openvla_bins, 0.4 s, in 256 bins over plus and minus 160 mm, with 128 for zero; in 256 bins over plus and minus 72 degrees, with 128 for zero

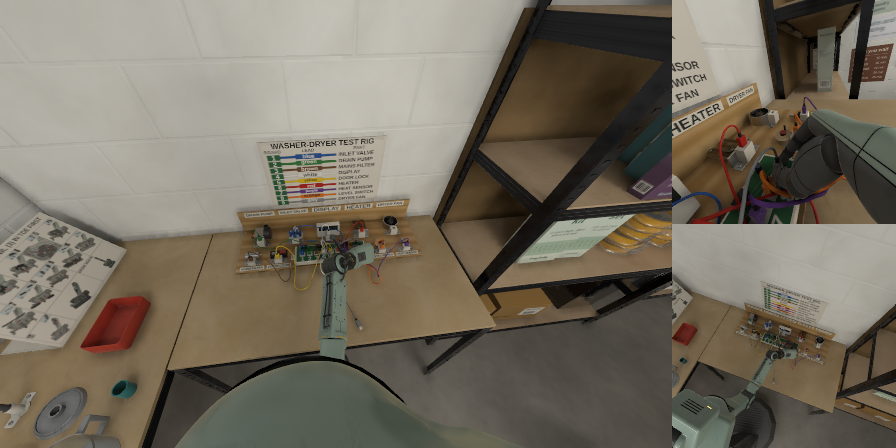R 104 109 1003, -5 2 100, 99 -16 5, 0, tips 22 44 147, 21 72 150, 8 54 76, -13 51 67. Base. Head -17 46. Camera 1667, 0 -70 -72

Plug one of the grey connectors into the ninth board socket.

128 123 122 128 128 128 0 128 128 128 128 128 128 128 128 128 128 128 128 128 128 128 128 128
